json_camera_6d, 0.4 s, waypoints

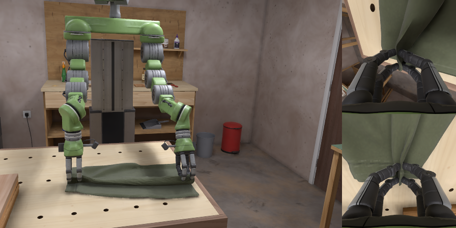R -367 238 1163, -3 98 21, 27 21 -94, 1, tips 18 -3 147, 18 14 147, -18 11 147, -18 -6 146. L 60 244 1186, 8 98 -18, -26 20 95, 1, tips 18 5 144, 18 -12 146, -18 -5 146, -18 11 144. Base. Camera 1478, 5 -97 -25
{"right": {"position": [-0.367, 0.238, 1.163], "rotation": [0.961, -0.024, 0.274, 0.273, 0.207, -0.939], "gripper": 0.001, "thumb": [0.018, -0.003, 0.147], "index": [0.018, 0.014, 0.147], "middle": [-0.018, 0.011, 0.147], "ring": [-0.018, -0.006, 0.146]}, "left": {"position": [0.060, 0.244, 1.186], "rotation": [-0.962, 0.023, -0.272, -0.262, 0.195, 0.945], "gripper": 0.001, "thumb": [0.018, 0.005, 0.144], "index": [0.018, -0.012, 0.146], "middle": [-0.018, -0.005, 0.146], "ring": [-0.018, 0.011, 0.144]}, "base": [0.000, 0.000, 0.000]}

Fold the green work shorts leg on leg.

{"right": {"position": [-0.366, 0.242, 1.161], "rotation": [0.961, -0.023, 0.276, 0.274, 0.206, -0.939], "gripper": 0.000, "thumb": [0.018, 0.031, 0.121], "index": [0.018, -0.034, 0.111], "middle": [-0.018, -0.037, 0.109], "ring": [-0.018, 0.037, 0.110]}, "left": {"position": [0.060, 0.249, 1.190], "rotation": [-0.962, 0.025, -0.272, -0.262, 0.195, 0.945], "gripper": 0.000, "thumb": [0.018, -0.024, 0.124], "index": [0.018, 0.033, 0.112], "middle": [-0.018, 0.038, 0.109], "ring": [-0.018, -0.031, 0.114]}, "base": [0.000, 0.000, 0.000]}
